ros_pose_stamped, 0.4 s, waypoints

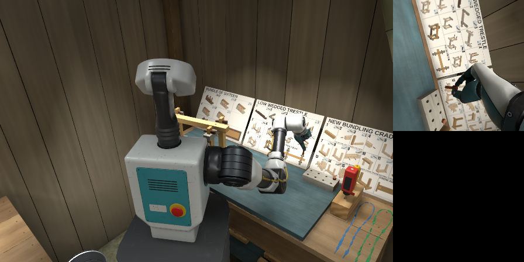R 614 -468 193, 1 -41 -91, 100 2 1, 3, tips 17 34 125, 16 59 126, 6 45 63, -10 43 56, -22 42 52. Base. Camera -678 -250 960, 86 21 -47, 20 -98 -7
pose: {position: {x: 0.6139, y: -0.4681, z: 0.1933}, orientation: {x: 0.683, y: 0.699, z: -0.146, w: 0.153}}
gripper: {position: 0.0028}
thumb: {thumb_x: 0.0169, thumb_y: 0.0344, thumb_z: 0.1248}
index: {index_x: 0.0158, index_y: 0.0591, index_z: 0.1263}
middle: {middle_x: 0.0064, middle_y: 0.0452, middle_z: 0.0633}
ring: {ring_x: -0.0099, ring_y: 0.0428, ring_z: 0.0565}
little: {little_x: -0.0222, little_y: 0.0421, little_z: 0.0515}
base: {forward: 0.0000, left: 0.0000, turn_left: 0.000}

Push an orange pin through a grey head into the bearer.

pose: {position: {x: 0.6677, y: -0.3509, z: 0.2352}, orientation: {x: 0.509, y: 0.836, z: -0.098, w: 0.183}}
gripper: {position: 0.0000}
thumb: {thumb_x: 0.0178, thumb_y: 0.0526, thumb_z: 0.1182}
index: {index_x: 0.0187, index_y: 0.0400, index_z: 0.1197}
middle: {middle_x: 0.0063, middle_y: 0.0450, middle_z: 0.0631}
ring: {ring_x: -0.0100, ring_y: 0.0422, ring_z: 0.0560}
little: {little_x: -0.0217, little_y: 0.0422, little_z: 0.0505}
